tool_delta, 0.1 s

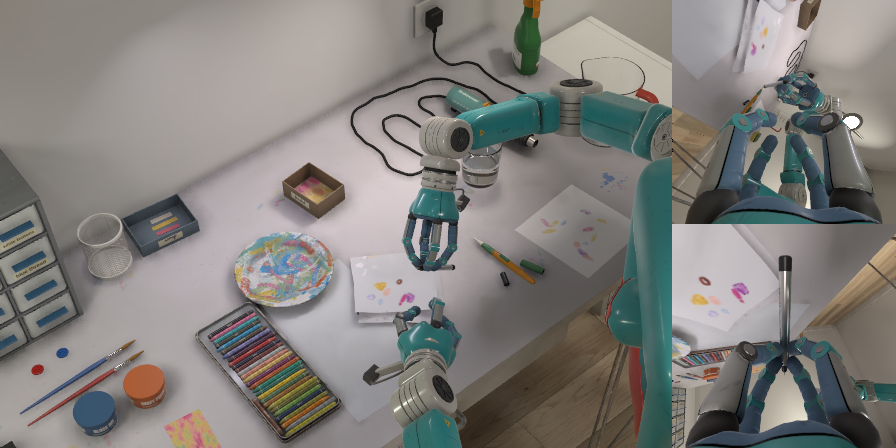R 78 1286 1122, -19 73 -65, 16 -63 -76, 10, tips 0 -11 122, 13 0 122, 0 13 122, -11 0 122. L 72 1223 958, 10 34 94, -93 -32 21, 26, tips 0 20 123, 19 0 123, 0 -19 123, -19 0 123. Camera 1403, -4 72 69, 100 6 0

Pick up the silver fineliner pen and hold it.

R490506501489497519490t500515491i479500487m501480488r518500489 L506494514497505536501t500500500i501500500m500499500r499500500
